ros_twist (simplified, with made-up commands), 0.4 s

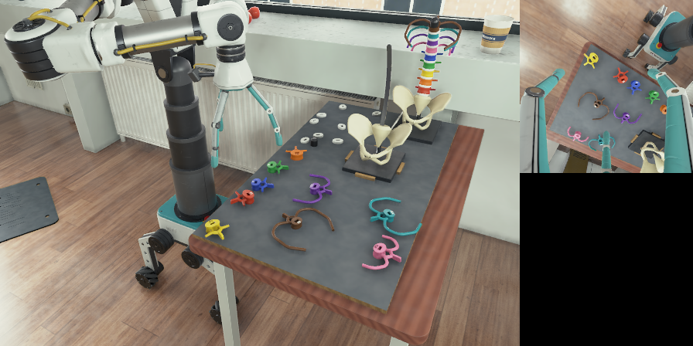R 446 -321 976, 0 0 -100, 0 100 0, 175, tips 0 -96 200, 83 48 200, -83 48 200. Base. Camera 926 -1020 1451, -43 71 -55, 87 50 -4

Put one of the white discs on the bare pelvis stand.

twist: {linear: {x: 0.001, y: 0.000, z: -0.096}, angular: {x: 0.00, y: 0.00, z: 0.00}}
gripper: {position: 0.175}
thumb: {thumb_x: 0.000, thumb_y: 0.000, thumb_z: 0.000}
index: {index_x: 0.000, index_y: 0.000, index_z: 0.000}
middle: {middle_x: 0.000, middle_y: 0.000, middle_z: 0.000}
cmd_vel: {linear: {x: 0.000, y: 0.000}, angular: {z: 0.000}}
